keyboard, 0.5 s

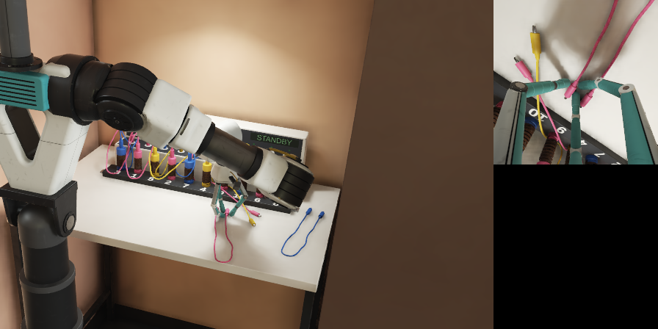R -1 853 1444, 5 98 21, -100 4 7, 16, tips 0 -17 199, 9 7 196, -13 8 200. Base. Camera 864, 3 43 90, 100 -8 0

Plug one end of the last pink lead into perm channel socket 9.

> x1 thumb 0 -2 1 index -5 -3 0 middle -1 0 0
